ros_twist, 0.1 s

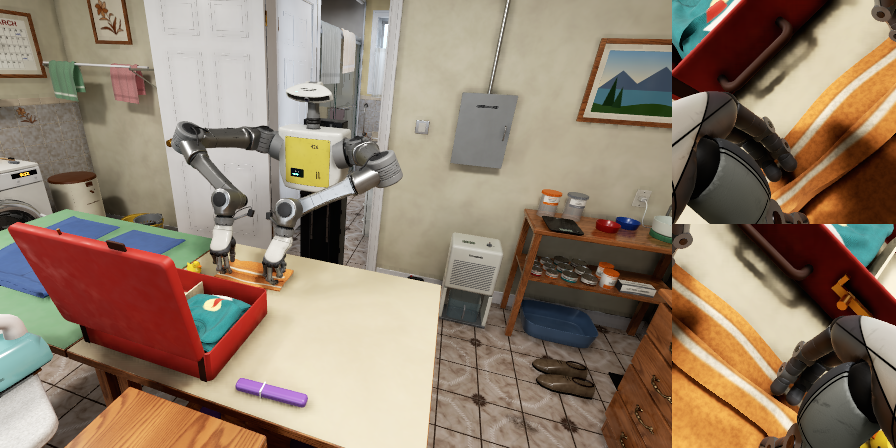R 654 -68 853, -29 -5 -96, 94 18 -29, 37, tips 14 24 134, 25 77 136, 7 77 135, -11 44 72. L 648 118 853, -29 4 -96, -95 14 29, 36, tips 14 -25 134, 25 -77 135, 7 -77 135, -11 -44 71. Base. Camera 1567 610 1497, -87 -28 -40, -32 95 4

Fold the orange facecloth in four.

right_twist: {linear: {x: 0.022, y: 0.002, z: -0.005}, angular: {x: 0.03, y: -0.12, z: 0.00}}
right_gripper: {position: 0.037}
right_thumb: {thumb_x: 0.000, thumb_y: 0.000, thumb_z: 0.000}
right_index: {index_x: 0.000, index_y: 0.000, index_z: 0.000}
right_middle: {middle_x: 0.000, middle_y: 0.000, middle_z: 0.000}
right_ring: {ring_x: 0.000, ring_y: 0.000, ring_z: 0.000}
left_twist: {linear: {x: 0.022, y: 0.001, z: 0.005}, angular: {x: 0.04, y: -0.13, z: 0.01}}
left_gripper: {position: 0.036}
left_thumb: {thumb_x: 0.000, thumb_y: 0.000, thumb_z: 0.000}
left_index: {index_x: 0.000, index_y: 0.000, index_z: 0.000}
left_middle: {middle_x: 0.000, middle_y: 0.000, middle_z: 0.000}
left_ring: {ring_x: 0.000, ring_y: 0.000, ring_z: 0.000}
cmd_vel: {linear: {x: 0.000, y: 0.000}, angular: {z: 0.00}}
